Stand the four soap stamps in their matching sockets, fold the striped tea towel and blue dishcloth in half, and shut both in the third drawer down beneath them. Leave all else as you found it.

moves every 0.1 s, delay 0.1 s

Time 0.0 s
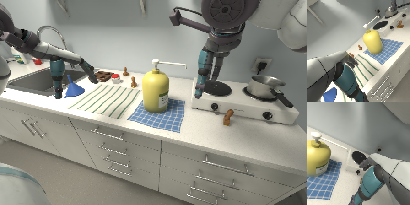C536 R543548342500600500555500584119t521486652i530630654m506630655e624506256 L425557356500600500445500417119t521514652i530370654m506370654e345584291 E534536

hold
R503499499t500503501i500497501m500496500 L504499500t500497501i500503501m500504500
R509498496t500507501i500493501m500493500 L510497499500501500500t500493501i500507501m500507500
R519496491501499500500t500510501i500490501m500490500 L521493497501503499500t500490501i500510501m500510500
R531494486502498499500t500511500i500489500m500489500 L534488496501505499500t500489500i500511500m500511500
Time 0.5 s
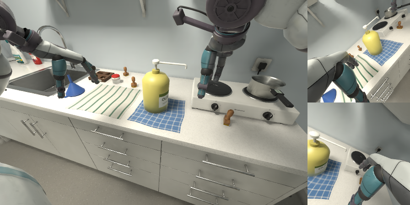C536 R546547341500600500555500584113t521491653i530624655m506625654e626507254 L428556356500600501444501417113t522509653i530376655m506375654e345582292 E534536

R541492482502497499500t500510500i500490500m500489500e526504462 L544484494501507499500t500490500i500510500m500511500
R547491480502497499500t500510500i500490500m500489500e527504456 L549483494501507498500t500490500i500510500m500511500
R548490479503498499500t500511500i500490500m500489500e527506452 L551484494501507498500t500489500i500510500m500511500
R548489479503498499500t500512500i500490500m500489500e525507450 L551485495501508498500t500488500i500511500m500511500
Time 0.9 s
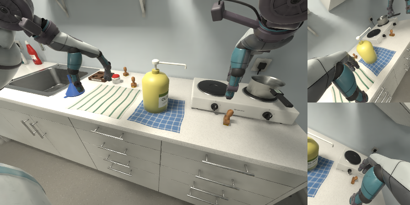C536 R563544334502600504551496586087t522504653i530611655m506611654e636509239 L447549354502600502436503423087t522496653i530389655m506389654e345569301 E534536

R547490479502497499500t500512500i500489500m500489500 L552487495501508497500t500488500i500511500m500511500
R548490479502497499500t500511500i500489500m500489500 L553489496501507497500t500489500i500511500m500511500
R548490479502497499500t500510500i500489500m500489500 L554492497501508497500t500490500i500511500m500512500
R548490479502497498500t500509500i500489500m500489500e514510451 L554494497501508497500t500491500i500511500m500511500
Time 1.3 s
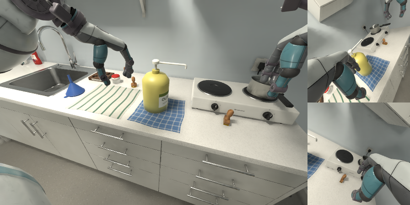C536 R584539325503600508547492588059t522518653i530597655m506598655e646513217 L471544352504600503428505431059t522482653i530403655m506402655e348546311 E534536

R548490479502498498500t500508500i500494500m500495500e512508449 L554496498501508497500t500492500i500506500m500505500
R548490479503498499500t500502500i500496500m500496500e509511451 L554498499501508497500t500498500i500504500m500504500
R548490479503497499500t500502500e507514453 L554501500501507496500t500498500
R548491479502497499500t500501499i500496499e505513455 L554504500501507496500t500499500i500503500
